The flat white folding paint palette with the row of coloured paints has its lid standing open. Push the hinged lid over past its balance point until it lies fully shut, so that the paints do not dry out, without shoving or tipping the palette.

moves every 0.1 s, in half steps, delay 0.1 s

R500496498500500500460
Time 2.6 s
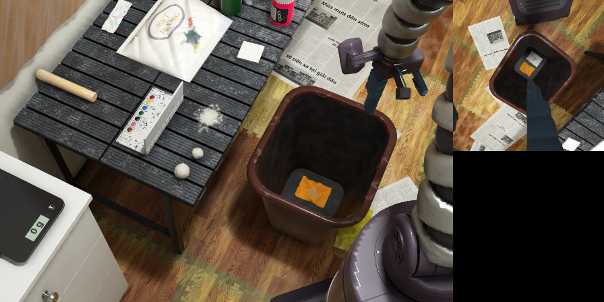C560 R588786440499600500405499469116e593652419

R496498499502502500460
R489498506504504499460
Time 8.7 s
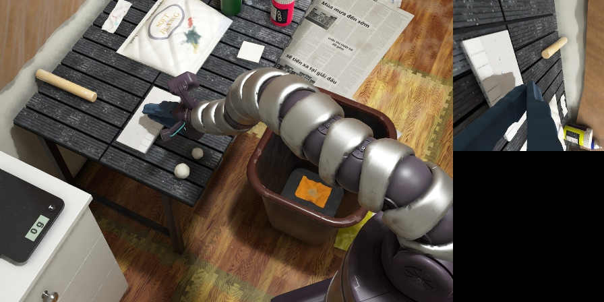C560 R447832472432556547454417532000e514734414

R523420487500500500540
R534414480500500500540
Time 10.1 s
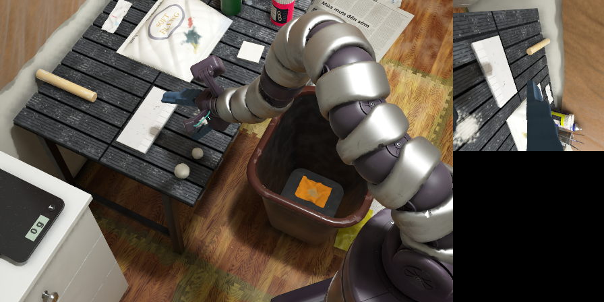C560 R463803461432556547454417532116e534703417

hold
hold
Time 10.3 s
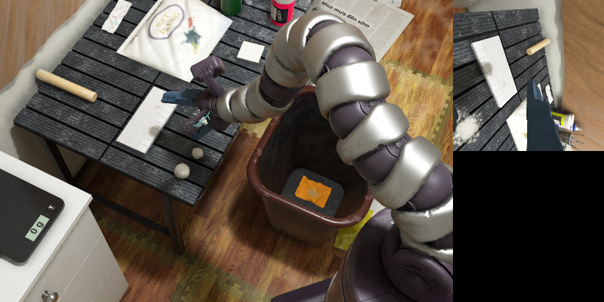C560 R463803461432556547454417532116e534703417

hold
hold
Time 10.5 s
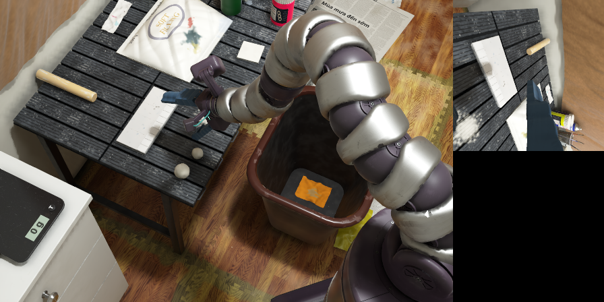C560 R463803461432556547454417532116e534703417

hold
hold
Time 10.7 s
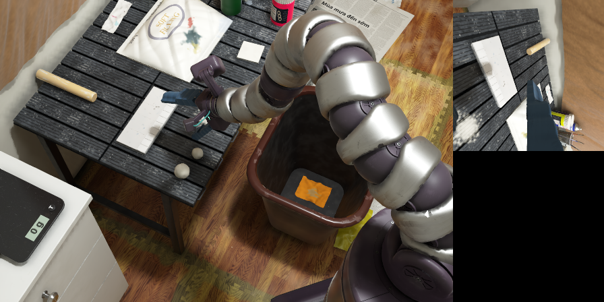C560 R463803461432556547454417532116e534703417

done
